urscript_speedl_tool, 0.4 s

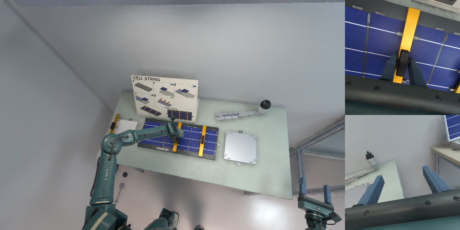R 509 911 71, 35 13 93, 93 4 -36, 82. L -119 1028 378, 4 98 20, 98 0 -21, 26. Base. Camera 1070, -13 88 45, 99 14 0

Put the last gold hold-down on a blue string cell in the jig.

speedl(in_tool([0.000, 0.000, 0.000, 0.00, 0.00, 0.00]), a=5) # right
rq_move(65) # right
speedl(in_tool([0.005, 0.000, -0.022, 0.00, 0.00, 0.00]), a=5) # left
rq_move(185) # left
set_base([0.000, 0.000, 0.000])
